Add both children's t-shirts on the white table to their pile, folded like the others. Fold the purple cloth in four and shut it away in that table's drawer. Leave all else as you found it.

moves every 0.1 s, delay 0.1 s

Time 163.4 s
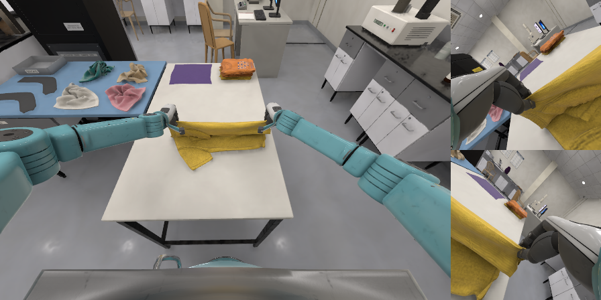C551 R546625392499592540499460592000t514536625i521549625m507550625e587576291 L444625390500592540502540408000t515466625i521451625m506450626e404561296 E500552

R501514481504500500500 L501514481504500500500
R500514481504500500500 L501514481504500500500
R500513480504500500500 L500513480504500500500
R500513480503500500500 L500514480503500500500
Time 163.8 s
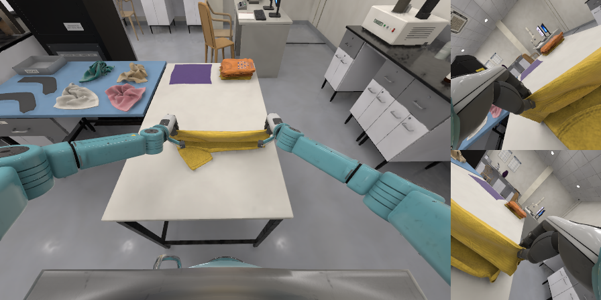C551 R546630385499590544499456590000t514536625i521549625m507550625e590581286 L444630384499590544502544410000t515466625i521451625m506450626e401565292 E500552

R501514480504500500500 L501513480504500500500e494510490
R501514480505500500500 L500513480505500500500
R500513479505500500500 L500513479506500500500
R500512479506500500500 L500513479506500500500
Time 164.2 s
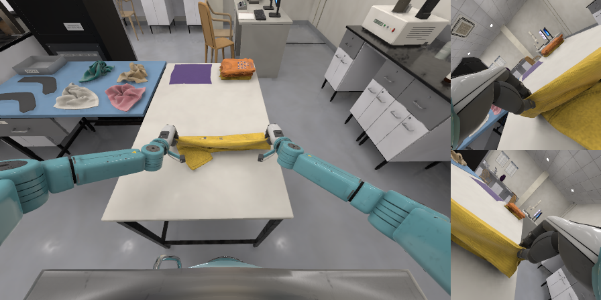C551 R547635377499587549499450587000t514536625i521549625m507550625e592587278 L444635375500587550502550413000t515466625i521451625m506450626e398570287 E500552

R500512479506500500500e503511480 L500512479506500501500
R501513479506500500500e503510481 L501512479506500501500
R500512479506500500500 L501513479506500500500
R500513479507500500500 L500513479506500500500
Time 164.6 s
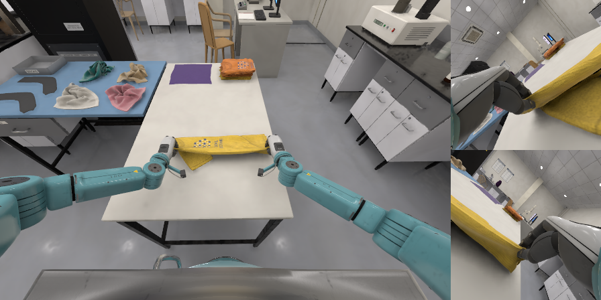C551 R547641367499582558499442582000t514536625i521549625m507550625e594594267 L445641366499582558502558419000t515466625i521451625m506450626e396577280 E500552

R501512479507500500500 L500512479507500500500
R501513478507500500500 L500512478507500500500e501511490
R501512479507500500500 L501512478507500500500e503510491
R500512479507500500500 L501512480507500500500
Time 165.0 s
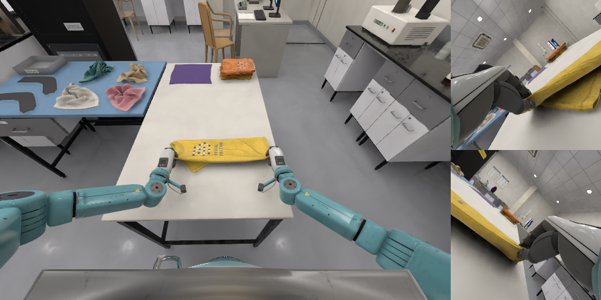C551 R547646359499575566499434575000t514536625i521548625m507550625e593598259 L445646357499575566502566425000t515466625i521451625m506450626e396582276 E500552

R500509483506500500500 L500510483506500500500
R499507487505500500500 L500507487504500500500
R499504494 L500504494502500500500
R500502498 L500502498
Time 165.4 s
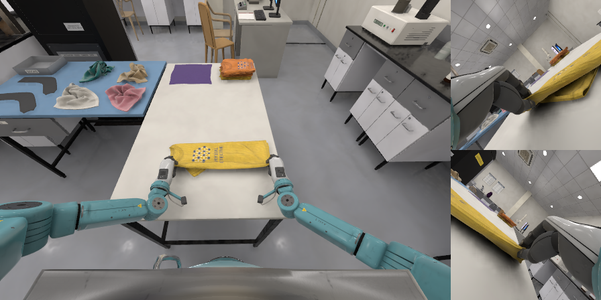C551 R547649354499571571499429571000t514536625i521548625m507550625e592600255 L445649352499571570502570429000t515466625i521451625m506450626e398585273 E500552

hold
hold
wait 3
R501495503498500500500 L500494504499500500500
R501488507497500500500 L499488507497500501500
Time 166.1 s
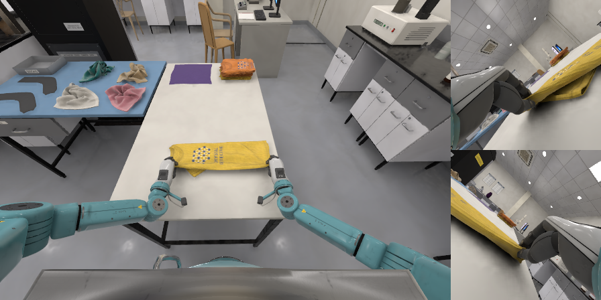C551 R547649354499571571499429571000t514536625i521548625m507550625e592600254 L445649351499571570502570429000t515466625i521451625m506450626e398585273 E500552

R500481512495500500500 L499482511495500501500
R500478514493500500500 L500478515494500500500
R500475516492500500500 L500475517493500500500
R500475517493500500500e510487520 L500475517492500500500e491480512
